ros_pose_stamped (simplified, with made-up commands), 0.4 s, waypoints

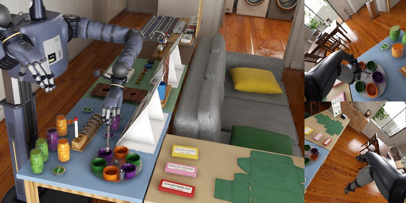R 385 -458 537, 0 0 -100, 100 0 0, 96, tips 15 -12 123, 21 106 124, 4 106 125, -13 107 122, -28 104 102. L 456 -103 225, -1 0 -100, -15 99 0, 24, tips 15 -26 124, 24 -65 125, 6 -65 125, -10 -42 56, -22 -42 51. Base. Camera 1057 -1274 1034, -29 83 -48, 93 36 7
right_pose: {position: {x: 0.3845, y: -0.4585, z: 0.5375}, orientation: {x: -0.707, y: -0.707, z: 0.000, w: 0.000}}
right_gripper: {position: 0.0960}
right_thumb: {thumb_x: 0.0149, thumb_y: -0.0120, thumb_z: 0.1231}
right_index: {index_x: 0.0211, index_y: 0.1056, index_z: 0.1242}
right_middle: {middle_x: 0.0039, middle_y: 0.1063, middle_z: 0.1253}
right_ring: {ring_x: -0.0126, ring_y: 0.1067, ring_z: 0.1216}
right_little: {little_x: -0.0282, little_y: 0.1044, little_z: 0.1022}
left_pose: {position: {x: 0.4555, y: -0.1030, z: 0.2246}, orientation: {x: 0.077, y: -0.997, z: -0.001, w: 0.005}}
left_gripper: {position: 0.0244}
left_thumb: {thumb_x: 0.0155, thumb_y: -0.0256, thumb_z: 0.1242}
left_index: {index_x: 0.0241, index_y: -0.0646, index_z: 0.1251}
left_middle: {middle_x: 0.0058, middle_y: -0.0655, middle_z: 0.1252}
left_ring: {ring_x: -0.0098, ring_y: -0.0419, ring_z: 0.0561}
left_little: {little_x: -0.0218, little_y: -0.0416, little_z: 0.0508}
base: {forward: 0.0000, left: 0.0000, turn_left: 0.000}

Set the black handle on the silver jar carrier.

right_pose: {position: {x: 0.3846, y: -0.4584, z: 0.5375}, orientation: {x: -0.707, y: -0.707, z: 0.000, w: 0.000}}
left_pose: {position: {x: 0.4990, y: -0.1182, z: 0.2147}, orientation: {x: 0.197, y: -0.980, z: 0.000, w: 0.002}}
left_gripper: {position: 0.0097}
left_thumb: {thumb_x: 0.0170, thumb_y: -0.0415, thumb_z: 0.1202}
left_index: {index_x: 0.0228, index_y: -0.0564, index_z: 0.1226}
left_middle: {middle_x: 0.0063, middle_y: -0.0574, middle_z: 0.1224}
left_ring: {ring_x: -0.0107, ring_y: -0.0426, ring_z: 0.0556}
left_little: {little_x: -0.0215, little_y: -0.0417, little_z: 0.0507}
